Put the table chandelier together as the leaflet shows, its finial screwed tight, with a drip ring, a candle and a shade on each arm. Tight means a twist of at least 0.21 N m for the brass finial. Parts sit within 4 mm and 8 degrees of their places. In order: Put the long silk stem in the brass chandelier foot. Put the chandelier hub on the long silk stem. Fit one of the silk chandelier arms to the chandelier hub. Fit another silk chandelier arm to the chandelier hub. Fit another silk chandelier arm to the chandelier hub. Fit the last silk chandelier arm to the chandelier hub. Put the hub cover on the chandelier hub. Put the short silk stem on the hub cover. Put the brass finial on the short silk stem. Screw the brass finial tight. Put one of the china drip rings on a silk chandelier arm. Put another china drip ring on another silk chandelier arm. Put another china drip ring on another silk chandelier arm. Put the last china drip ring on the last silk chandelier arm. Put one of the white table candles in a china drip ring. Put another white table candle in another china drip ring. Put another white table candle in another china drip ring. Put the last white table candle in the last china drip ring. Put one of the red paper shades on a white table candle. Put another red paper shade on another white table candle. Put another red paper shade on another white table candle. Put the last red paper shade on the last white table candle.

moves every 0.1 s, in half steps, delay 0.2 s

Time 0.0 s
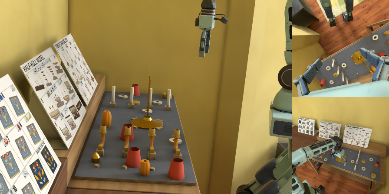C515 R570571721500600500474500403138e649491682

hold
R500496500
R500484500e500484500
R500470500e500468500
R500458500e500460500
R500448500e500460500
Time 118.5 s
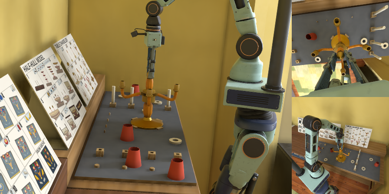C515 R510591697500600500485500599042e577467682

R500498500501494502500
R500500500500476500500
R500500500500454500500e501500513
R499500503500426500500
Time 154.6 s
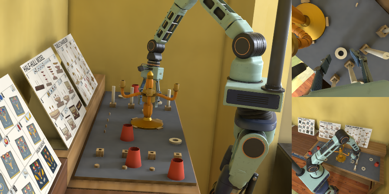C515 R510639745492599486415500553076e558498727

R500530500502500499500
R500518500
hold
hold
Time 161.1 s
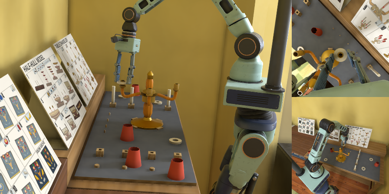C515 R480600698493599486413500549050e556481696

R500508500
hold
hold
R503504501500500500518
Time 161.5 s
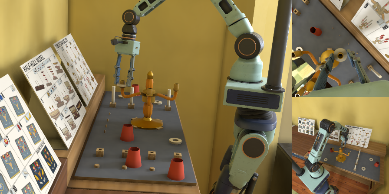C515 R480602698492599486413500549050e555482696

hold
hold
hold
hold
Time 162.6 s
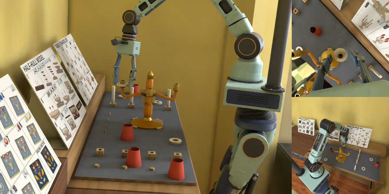C515 R480601698492599486413500549068e557481695

R499488558503496498500
R499498584507490496500
R499506598510484494500e484528539
R499512605513480494500
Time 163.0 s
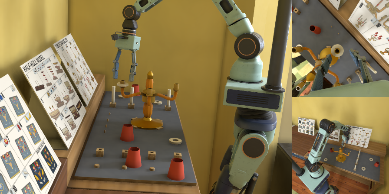C515 R480597707494599488411500547076e556482699

R500516607515478493500
R500518607517478494500
R498520604518478495500
R499522605518478495500
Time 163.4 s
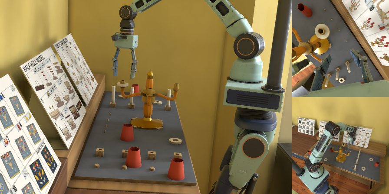C515 R479600730500600497405501532076e552490707

R499526605519478497500
R497528606519478497500
R498530604519476497500
R498532601519476500500
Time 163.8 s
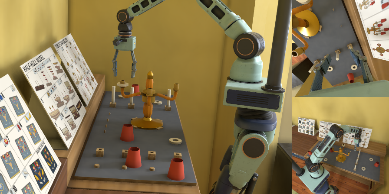C515 R478605753502599511401501516076e547498713

R499534603520476501500
R498538601520478501500e497540535
R497544599518478503500e498544537
R497548595518476503500e495544534
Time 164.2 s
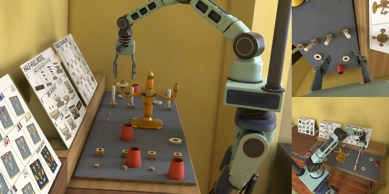C515 R478612776500597524400501498076e545507720

R496556590518476503500
R496564583518480505500
R497570569515484505500
R495568548509488504500
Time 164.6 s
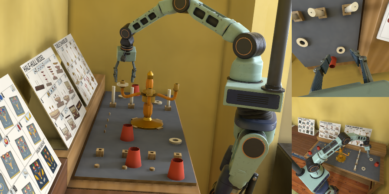C515 R477624797494593536402501481076e544519728

R497556525
R499536510
R498516501
hold
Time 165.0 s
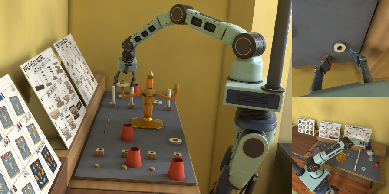C515 R476637806490591540403501475076e543529731

hold
hold
hold
R500506500503500501500
R498514501
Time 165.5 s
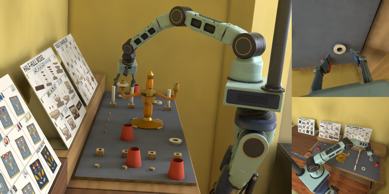C515 R476638806490591540403500475076e542529731

R498526501
R498532504
R498526504
R500516500
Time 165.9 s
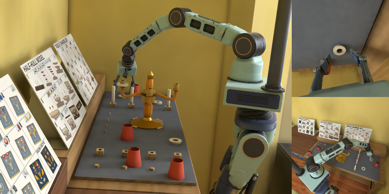C515 R476642806490591541403500475076e541533731

R500506500501498502500
hold
R501500502
R501500502500500500467
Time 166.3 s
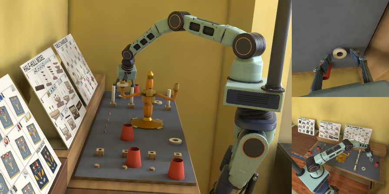C515 R475645806489590541403500474076e541535731

hold
hold
hold
hold
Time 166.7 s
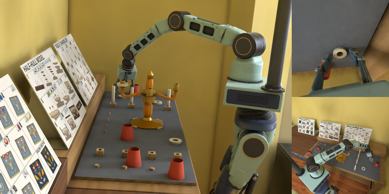C515 R476645807489590541403500474057e541535731

hold
hold
R499500498500500500490
hold
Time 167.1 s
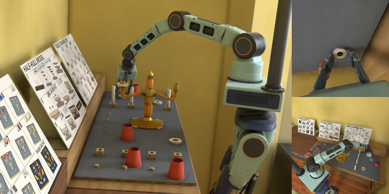C515 R476645807489590541403500474051e541535731

hold
hold
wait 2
R501490502
R502478499
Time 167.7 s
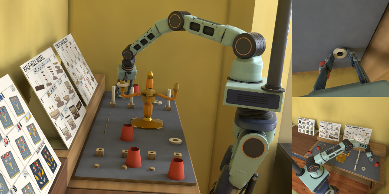C515 R475645806489590541403500474050e541535731

R505464490
R509456477
R518446458499502498500
R525440439
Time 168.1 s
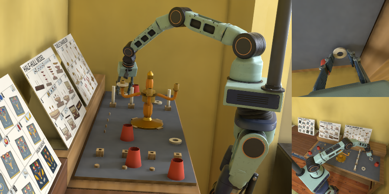C515 R477638804488590542404499474050e542526729

R530440428499502498500
R532440425499504498500
R533442422
R533442422499504498500e526424448
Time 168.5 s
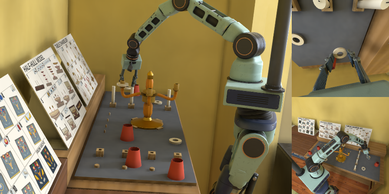C515 R483625790489590542403499475050e544506718

R533444422e530430450
R534446419496504498500e531434445
R534448416e533438443
R534448416499504498500e539442442
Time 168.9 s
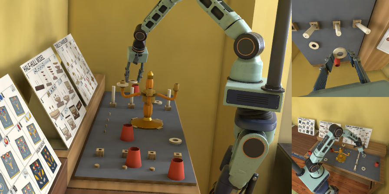C515 R491613772489590541403499477050e551490706

R535448418499504498500e542446443
R535448418498504497500
R533452417
R534454416499504498500
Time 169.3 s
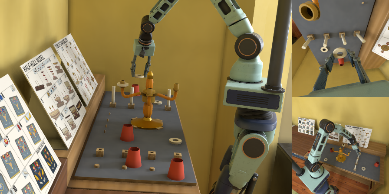C515 R499601754491591541402499479050e560477693

R533460422
R530470431
R519488452
R509500470
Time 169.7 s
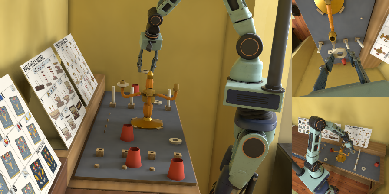C515 R507593738491591541402499481050e572469683

R503504486
hold
hold
hold
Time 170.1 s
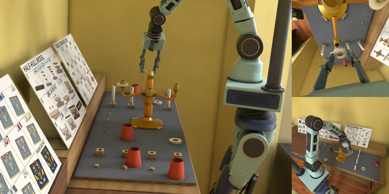C515 R508593734492591541402500481050e573469682

hold
R501500494
R503502486
R505504475
R507504470
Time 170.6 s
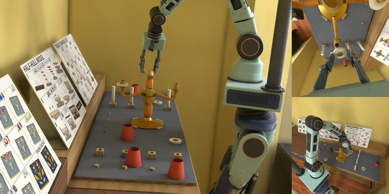C515 R508593733492591541402500481050e573468681

R505504475
R504504483
R502506492
R501508497
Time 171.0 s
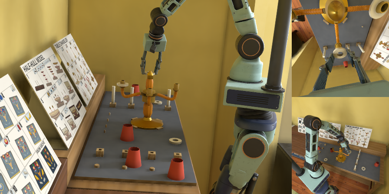C515 R510594727492591541402500481050e574468679

R500510500
R500510500
R500510500
R500508500
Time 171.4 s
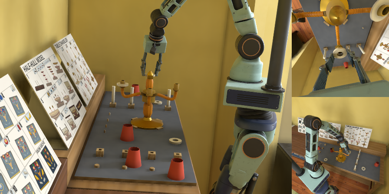C515 R510596727492591541402500481050e573468679

hold
hold
R500500500
hold
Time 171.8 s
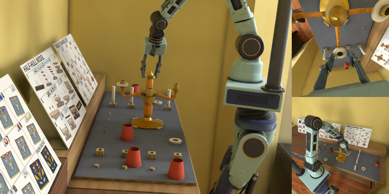C515 R510597727492591541402500481050e572469679

hold
R500506500
R500512500
R500516500
R500516500
R502516499
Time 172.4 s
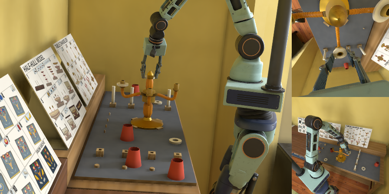C515 R510599727492591541402500481050e570470679

R502512499
R500506500
R500504500500500500500
hold
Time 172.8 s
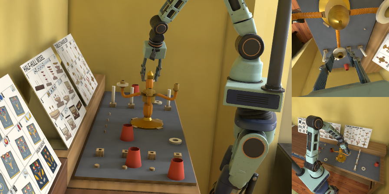C515 R510601727492591541402500481050e568471679

hold
R500504500500500500517
hold
hold
